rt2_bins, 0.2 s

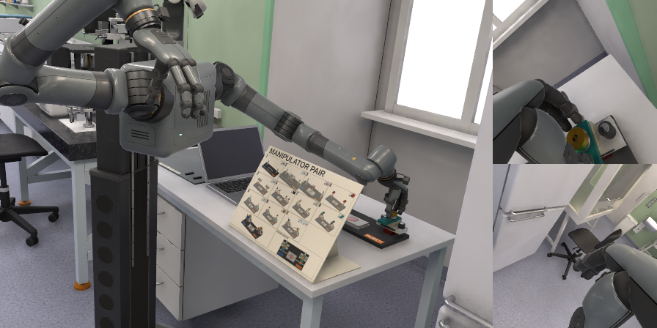R 340 -449 530, 0 0 -100, 98 -19 0, 96, tips 17 -13 122, 29 106 123, 6 107 125, -18 107 121. L 684 370 95, 0 0 -100, -36 -93 1, 40, tips 17 -18 124, 26 -75 125, 6 -75 125, -13 -40 66. Base. Camera 821 -1219 715, -37 88 -31, 91 41 7

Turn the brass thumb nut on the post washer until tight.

0 128 128 128 128 128 128 0 128 128 128 128 128 128 128 128 128 128 128 128 128 128 128 129 128 186 149 128 128 128 128 128 128 128 128 128 128 128 128 128 128 128
